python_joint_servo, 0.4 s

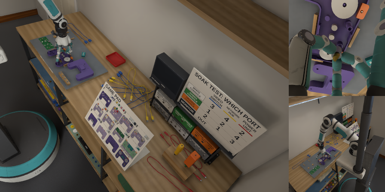R joints -7 51 105 0 23 46, 554 62 877, 0 0 -100, 78 -62 0, 15, tips 0 -15 133, 104 -33 137, 9 12 132, -9 13 133, -107 -35 134. Torso joints 829. Base. Camera 40 -1109 1983, 51 37 -78, 73 -66 17
arm.servo_j([-0.126, 0.898, 1.837, -0.008, 0.406, 0.808])
arm.gripper.move(0.015)
arm.move_thumb(0.000, -0.015, 0.133)
arm.move_index(0.104, -0.033, 0.137)
arm.move_middle(0.009, 0.012, 0.132)
arm.move_ring(-0.009, 0.013, 0.133)
arm.move_little(-0.107, -0.035, 0.134)
torso.move(0.829)
base.move(0.000, 0.000, 0.000)

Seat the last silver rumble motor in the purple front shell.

arm.servo_j([-0.279, 0.868, 1.943, 0.013, 0.329, 0.977])
arm.gripper.move(0.011)
arm.move_thumb(0.000, -0.014, 0.132)
arm.move_index(0.107, -0.035, 0.134)
arm.move_middle(0.008, 0.011, 0.132)
arm.move_ring(-0.008, 0.010, 0.132)
arm.move_little(-0.108, -0.035, 0.134)
